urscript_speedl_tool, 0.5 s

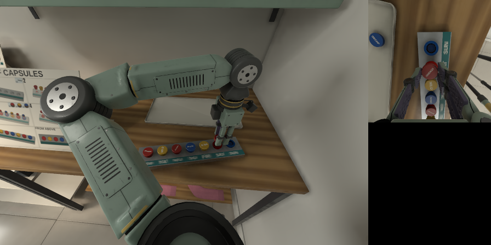R 130 368 305, 0 100 1, 13 1 -99, 35. Base. Head 6 45. Camera 1247, 0 70 71, 100 0 0

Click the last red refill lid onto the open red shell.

speedl(in_tool([-0.005, 0.006, 0.008, 0.00, 0.00, -0.01]), a=5)
rq_move(255)
set_base([0.000, 0.000, 0.000])
set_head([0.00, 0.00])
